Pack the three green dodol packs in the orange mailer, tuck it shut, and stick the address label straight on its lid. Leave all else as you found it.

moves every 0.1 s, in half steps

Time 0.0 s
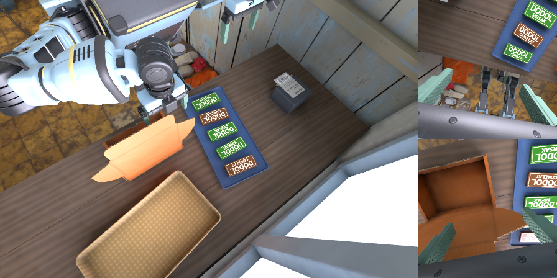C566 R480635330500600500579500561110e404593319 L534620400500600499421499439110e577586460

R500500500500500500460 L500500500500500500464
R494500500503510500460 L507510501500490500500
R483498501507524498460 L517526502500476500500
R476498502510534498460 L523536502500468500500
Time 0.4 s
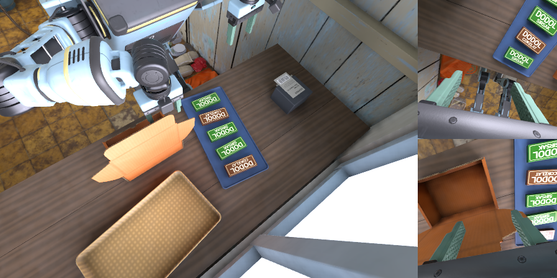C566 R477635330501600503586497551068e402594319 L536623400500600499428499430074e578587462

R476498502510538498460 L524538501500466500500
R476498502510538498469 L526538502500464500500
R476496502511536500500 L526538502500466500500
R476496502511536500500e466498504 L524538504500466500500
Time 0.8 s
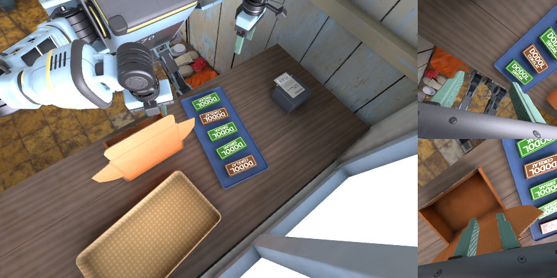C566 R472634330504599511597493525030e396595319 L542632400500600500449499414074e580591465

R477498501510538498500 L526536502500464500500
R477498501510538498500 L526536502500466500500
R475498501510536501500 L526538502500466500500e506514517
R476498499511536500500 L524538504500466500500e503510514
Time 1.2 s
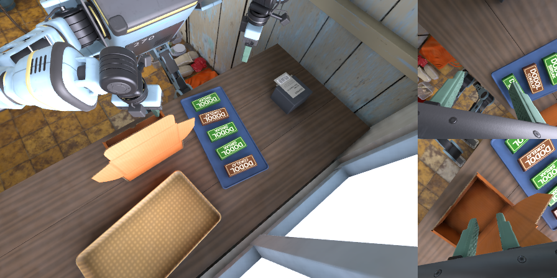C566 R467634330508598516600492496030e388596320 L548640401500600500473500404074e582595469

R477498501510536498500 L524536504500466500500
R477496501510536498500 L524538501500464500500
R477496501510536498500 L526538502500464500500
R477498501510536498500 L526538502501466499500
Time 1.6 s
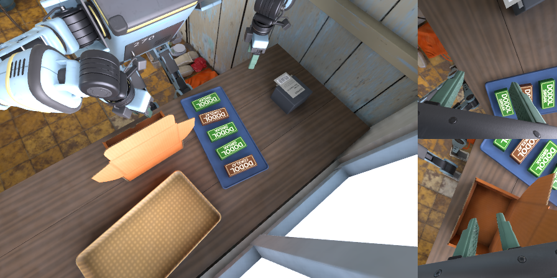C566 R463633331514597520596492471030e380598321 L552647402499600500497500400074e583598472

R477498501510538498500e468520505 L526536502501466499500
R477496501511538500500 L526538502500466500500
R476498499511536500500 L526538502499466499500
R477498501508536500500 L524538504499466499500
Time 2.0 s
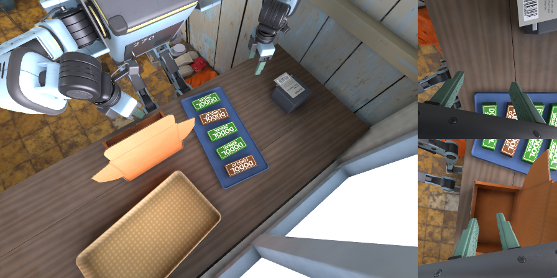C566 R457633331522595523582495442030e372601323 L558657402500600500526500403074e584602474

R477498501508536500500 L523536502500466500500
R479496499510536498500 L524536501500464500500e502508507
R477496498510536498500e464522512 L526538502500464500500
R483498498508528500500e476520508 L518528501500476500500
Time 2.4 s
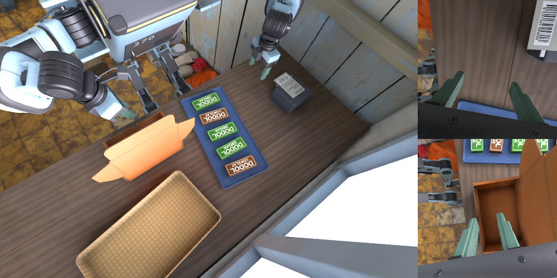C566 R452632330529593523563499422030e364605326 L564665403500600500550500413074e585605476

L507512501500490500500
R500500500
hold
L500500500
B500499500
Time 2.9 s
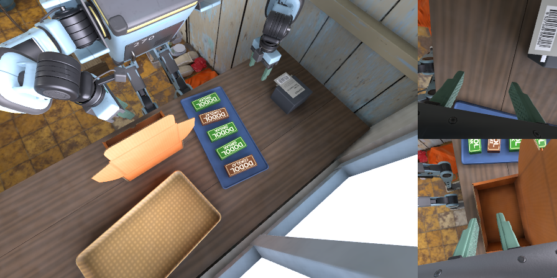C566 R452632330529593523561500421030e363606326 L564665403500600500552500414074e585606476

B499495500
B498490499
B497486499
B496481499
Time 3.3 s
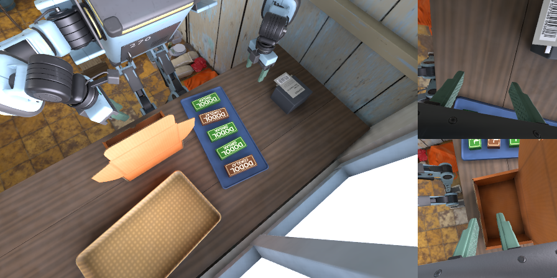C566 R448632329529593523561500421030e360606325 L561665401500600500551500414074e581606475

B495477499
B494474498
B494471498
B494467498
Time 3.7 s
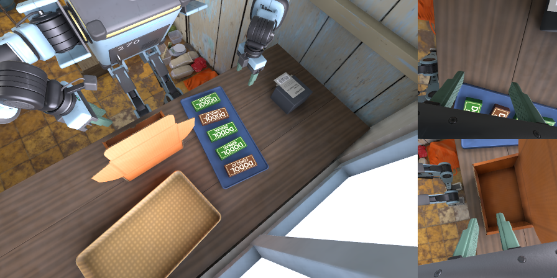C566 R436632323530593523561500421030e349606320 L548665395500600500551500414074e571606469

B493465498
B492464498
B492463498
B492463497
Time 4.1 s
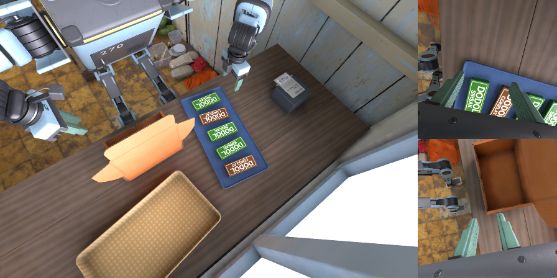C566 R420632316530593522560500420030e333606314 L533665387500600500550500414074e557606461

B492464497
B493464498
B493466498
R500500500 B493468498
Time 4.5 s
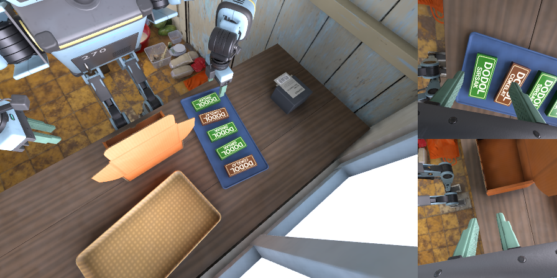C566 R405632309530593522560500420030e318606308 L518665379500600500550500413074e542606454

B494471498
B495474498
B495477499
B496481499
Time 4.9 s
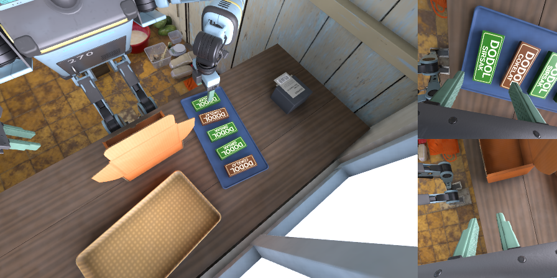C566 R394632305530593522559500419030e306606303 L508665374500600500549500413074e532606448

B497486499
B498491499
B499495500
hold
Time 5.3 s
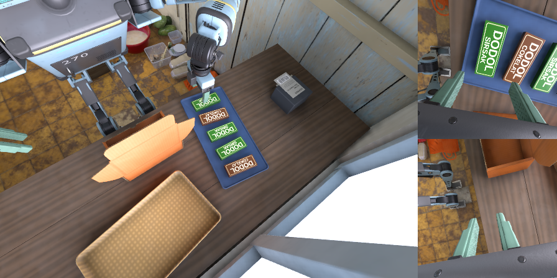C566 R390632303530593522559500419030e302606301 L504665372500600500549500413074e527606446

hold
R504500496
R522500468
R543500439
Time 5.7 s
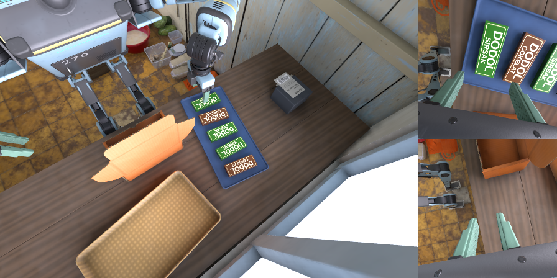C566 R392632301530593522559500419030e304605300 L505665373500600500549500413074e527606446

R554502425
R554502425e560488477
R553500426e563486480
R550500429e563486483
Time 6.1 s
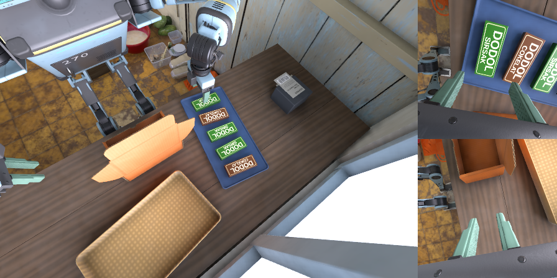C566 R405632283530593523559501419030e317603295 L505665373500600500549500413074e527606446

R531502455e539492490
Re511500497
hold
R500498500
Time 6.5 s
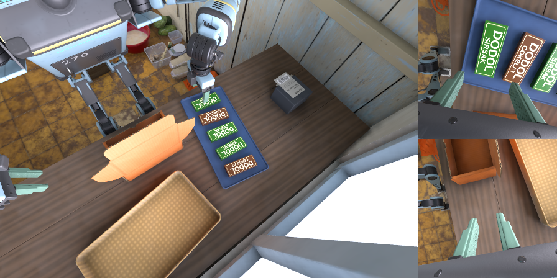C566 R408632279530593522559500419030e322602294 L505665373500600500549500413074e527606446

hold
L504506501
L514528511
L527554520
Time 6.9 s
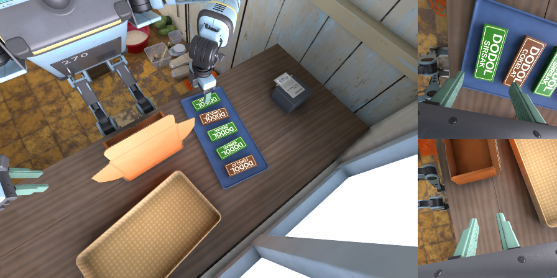C566 R408632279530593522559500419030e323602294 L507669374500600500549500413074e528607447

L535568524500502500500
L533568520
L519560512
L506552505
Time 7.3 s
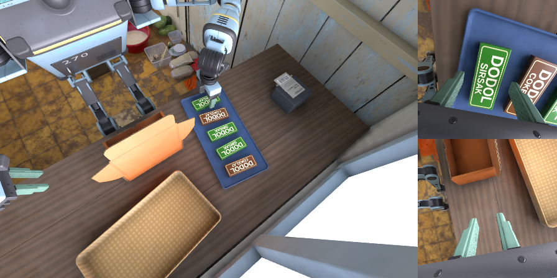C566 R408632279530593522559500419030e323602294 L512683378500600500548500412074e528614451

L501538501e501506499
L500524500
L499510499
L500504500
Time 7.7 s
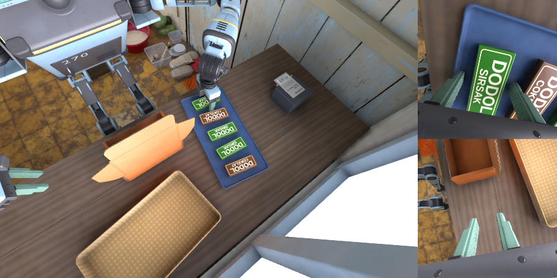C566 R408632279530593522559500419030e323602294 L512688378500600500548500412074e528615451

hold
L500500500500500500471
hold
hold
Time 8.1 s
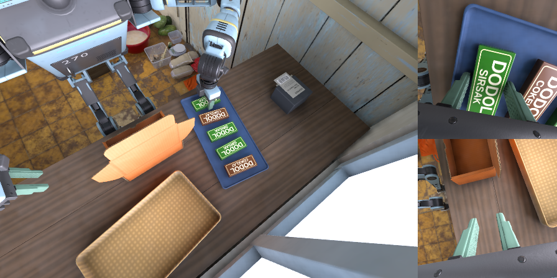C566 R408632279530593522559500419030e323602294 L512688378500600500548500412049e528615451

hold
hold
hold
L500466500500504500500
L500432500500510500500
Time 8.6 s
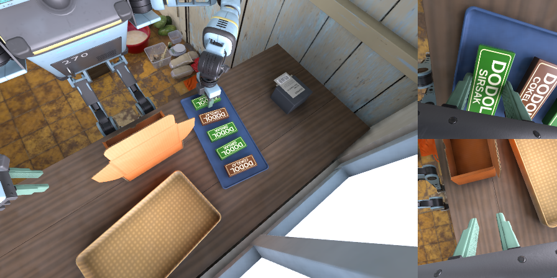C566 R408632279530593522559500419030e323602294 L512683378500600500546500411047e528615451

L499412499500522500500
L494410495500532500500
L480424481500536500500e497468480
L464448466501538501500e496464455
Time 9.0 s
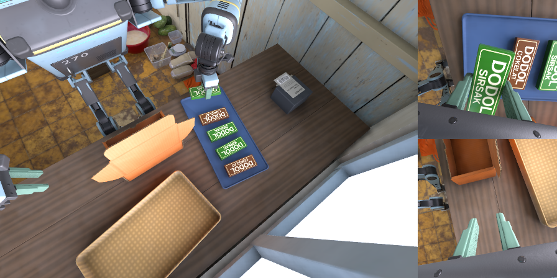C566 R408632279530593522559500419030e323602294 L509666375500600500524500403047e528609451

L448470448501538501500
L434486435500536500500
L429496433500536500500
L426498433500538500500
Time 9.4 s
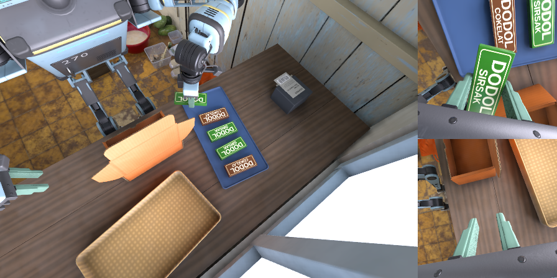C566 R408632279530593522559500419030e323602294 L495663361500600500496500400047e526604434

L427496431500538500500e476484409
L427496431500536500500e470488409
L427498431499536501500e466492413
L426502433499536501500e462498415
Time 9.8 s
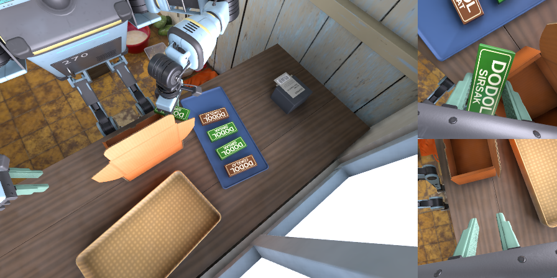C566 R408632279530593522559500419030e323602294 L479663346500600500468500405047e520602414

L426504436500536500500e456502415
L426506436500536500500e451502418
L424506434499538501500e447504422
L424506434499538501500e443506427
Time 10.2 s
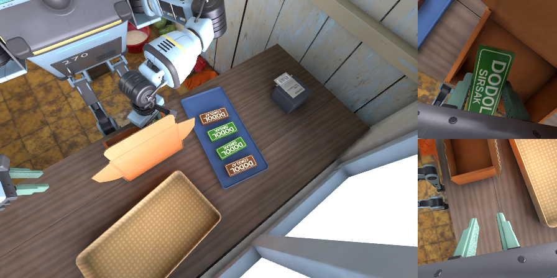C566 R408632279530593522559500419030e323602294 L463664332500600501443500418047e509602396

L423506436499536501500
L425508437499536499500
L424506434499536499500
L430506440499534501500
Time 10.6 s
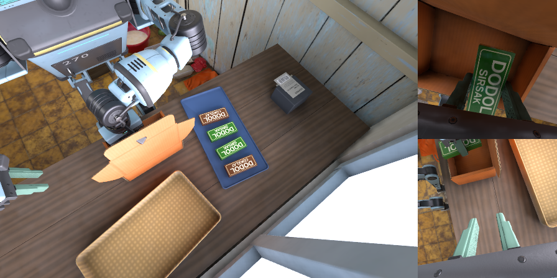C566 R408632279530593522559500419030e323603294 L446666318500600500423500436047e494605380

L457504465499522501500e455506466
L486502489
hold
hold
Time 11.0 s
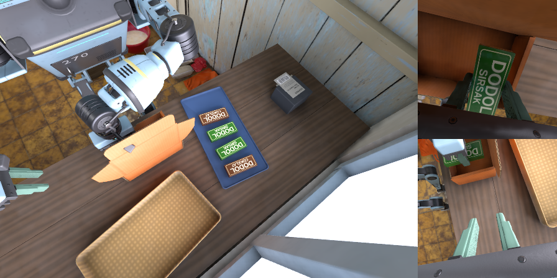C566 R408632279530593522559500419030e323602294 L442666315500600500419500441047e488606376

hold
hold
L505528491
L511556486
L510568487
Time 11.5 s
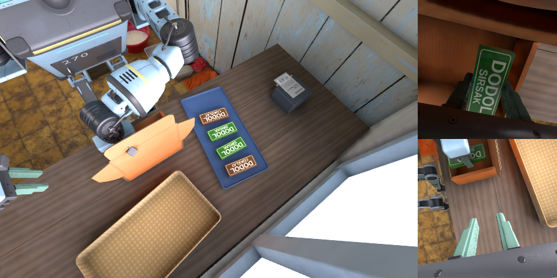C566 R408632279530593522559500419030e323602294 L443670314500600500419500441047e488610375

L504564493500498500500
L500558497e496524496
L500552500
L500538500
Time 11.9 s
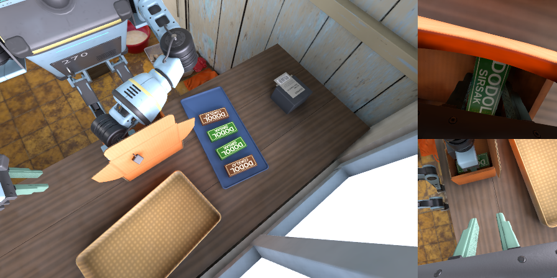C566 R408632279530593522559500419030e323602294 L444685312500600500420500441047e487616374

L500526500500500500507
L501510499
hold
L500500500
hold
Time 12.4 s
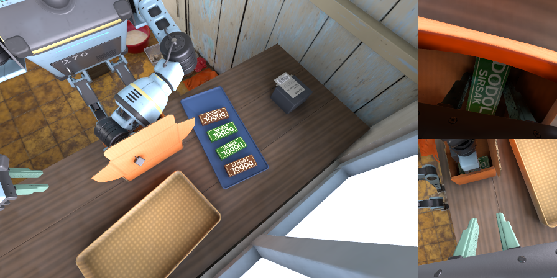C566 R408632279530593522559500419030e323602294 L444689312500600500420500441054e487618374

hold
L499466501
L497428503
L497404506e504448507
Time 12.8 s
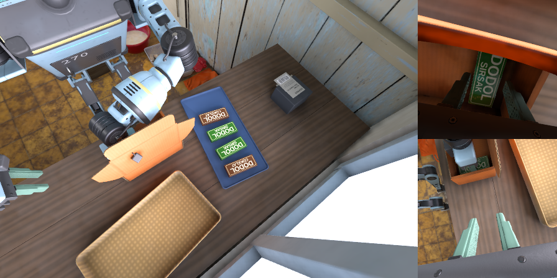C566 R408632279530593522559500419030e323602294 L444679313500600500420500440054e488615374

L499402513500498500520e506440511
L516422526500490500500
L539448540500478500500
L558476552501468501500
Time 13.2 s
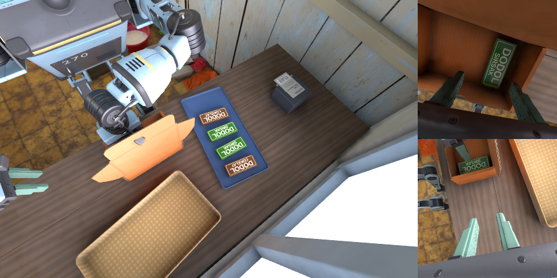C566 R408632279530593522559500419030e323602294 L449664319500600499427499432074e493604380

L567492557503464500500
L570498560501462499500e563490562
L570498560500462500500e557484565
L568498559500462500500
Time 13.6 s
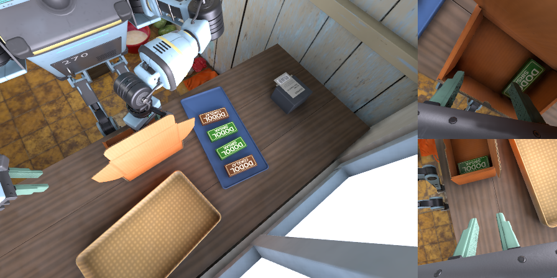C566 R408632279530593522559500419030e323602294 L464663332500600500449499414074e507602393

L568498559500464500500
L571500559501464499500
L572498557503462500500
L574498553501462501500
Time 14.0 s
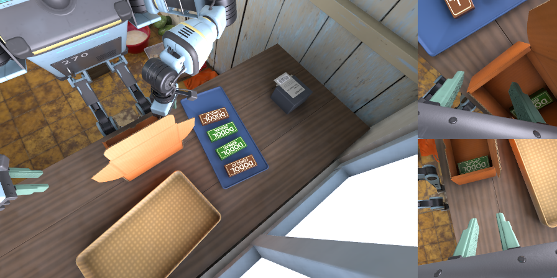C566 R408632279530593522559500419030e323602294 L478663343500600500472500404074e518602409

L575498546500464500500e532498574
L579498536500464500500e522494562
L578498522500462500500e517502549
L579502500501462499500
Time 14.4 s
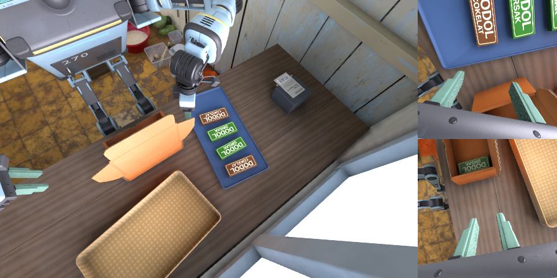C566 R408632279530593522559500419030e323602294 L497662352500600500504500400074e523602423

L577506479501462499500
L577510462500464500500
L575512453500464500500
L575512447500462500500e487506458
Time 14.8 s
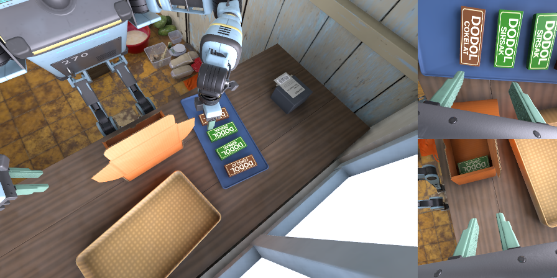C566 R408632279530593522559500419030e323602294 L514665343499600500532501405074e523605420

L569512450499464499500
L543506469499480499500
L514502491499494499500
hold
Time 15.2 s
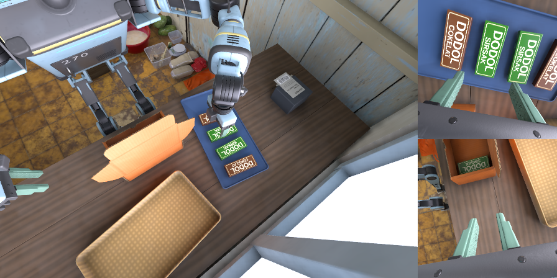C566 R408632279530593522559500419030e323602294 L522666338500600500544500410074e521606415

hold
hold
hold
L500500497
hold
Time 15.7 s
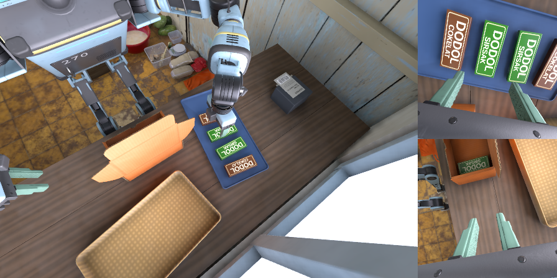C566 R408632279530593522559500419030e323602294 L522666338500600500544500410074e521606415

hold
hold
L516528509
L532558519
L537570522
